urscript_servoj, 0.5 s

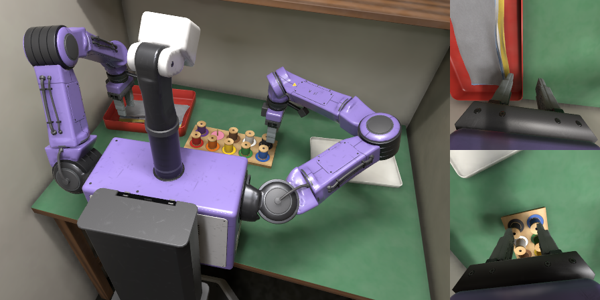R joints 124 53 61 112 78 99 119, 463 -216 906, 0 0 -100, -99 13 0, 48. L joints 162 8 -6 109 10 -62 96, 468 314 927, 0 -1 -100, -99 12 0, 48. Torso joints 635. Base. Camera -422 -210 1699, 69 12 -71, 19 -98 2
servoj([2.1706, 0.9326, 1.0705, 1.9589, 1.3577, 1.7341, 2.0817]) # right
rq_move(123) # right
servoj([2.8351, 0.1459, -0.1095, 1.9009, 0.1671, -1.0797, 1.6721]) # left
rq_move(125) # left
set_torso([0.635])
set_base([0.000, 0.000, 0.0000])

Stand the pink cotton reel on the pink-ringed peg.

servoj([2.2541, 1.1068, 0.9497, 1.8103, 1.2692, 1.8368, 1.9793]) # right
rq_move(124) # right
